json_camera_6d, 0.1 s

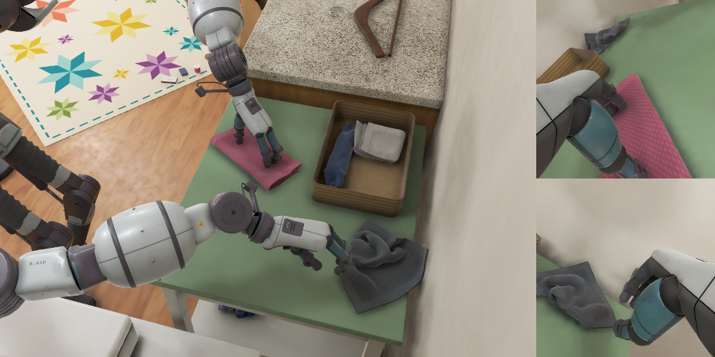R 126 180 1118, 43 66 62, 87 -14 -47, 30, tips 21 33 153, 30 83 155, 6 83 155. L -38 -80 1457, 0 66 75, -70 -54 47, 100, tips 22 2 154, 30 -118 155, 6 -118 155. Camera 1079, -1 -65 -76
{"right": {"position": [0.126, 0.180, 1.118], "rotation": [0.224, -0.741, 0.633, 0.872, -0.137, -0.469], "gripper": 0.030, "thumb": [0.021, 0.033, 0.153], "index": [0.030, 0.083, 0.155], "middle": [0.006, 0.083, 0.155]}, "left": {"position": [-0.038, -0.080, 1.457], "rotation": [-0.710, 0.528, -0.466, -0.704, -0.536, 0.466], "gripper": 0.100, "thumb": [0.022, 0.002, 0.154], "index": [0.030, -0.118, 0.155], "middle": [0.006, -0.118, 0.155]}}

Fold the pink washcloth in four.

{"right": {"position": [0.126, 0.180, 1.118], "rotation": [0.224, -0.740, 0.634, 0.872, -0.137, -0.469], "gripper": 0.031, "thumb": [0.021, 0.032, 0.154], "index": [0.030, 0.083, 0.155], "middle": [0.006, 0.084, 0.155]}, "left": {"position": [-0.047, -0.083, 1.462], "rotation": [-0.598, 0.606, -0.524, -0.801, -0.457, 0.386], "gripper": 0.096, "thumb": [0.022, -0.002, 0.154], "index": [0.030, -0.115, 0.155], "middle": [0.006, -0.117, 0.155]}}
